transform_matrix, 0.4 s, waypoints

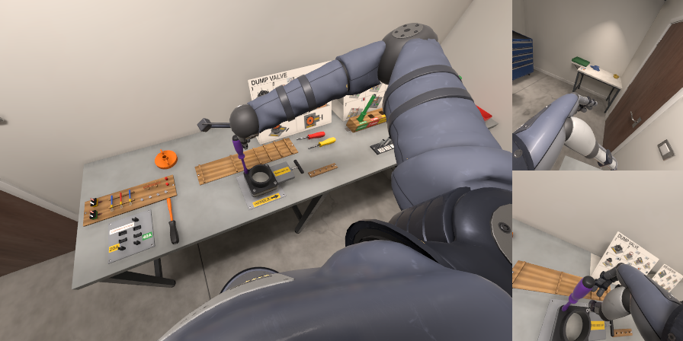R 525 -158 1119, 1 -2 -100, 93 -37 1, 13, tips 15 33 125, 24 62 126, 6 61 125, -10 41 66, -21 39 59. L 398 402 1464, 74 40 -54, 48 -88 0, 96, tips 15 12 123, 21 -106 124, 4 -106 125, -13 -107 122, -28 -104 102. Base. Head -22 57. Camera 115 -28 1615, 50 -20 -84, -38 -92 0
right matrix: 0.371 0.929 0.008 0.525 0.929 -0.371 -0.020 -0.158 -0.015 0.015 -1.000 1.119; gripper: 0.013; thumb: 0.015 0.033 0.125; index: 0.024 0.062 0.126; middle: 0.006 0.061 0.125; ring: -0.010 0.041 0.066; little: -0.021 0.039 0.059
left matrix: 0.474 0.479 0.739 0.398 0.257 -0.878 0.404 0.402 0.842 -0.001 -0.540 1.464; gripper: 0.096; thumb: 0.015 0.012 0.123; index: 0.021 -0.106 0.124; middle: 0.004 -0.106 0.125; ring: -0.013 -0.107 0.122; little: -0.028 -0.104 0.102
base: 0.000 0.000 0.000
head: -0.390 1.000

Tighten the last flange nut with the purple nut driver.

right matrix: 0.376 0.927 0.008 0.525 0.926 -0.376 -0.018 -0.157 -0.013 0.014 -1.000 1.119; gripper: 0.014; index: 0.024 0.061 0.126
left matrix: 0.474 0.479 0.739 0.398 0.258 -0.878 0.403 0.404 0.842 -0.001 -0.540 1.463
head: -0.388 0.998
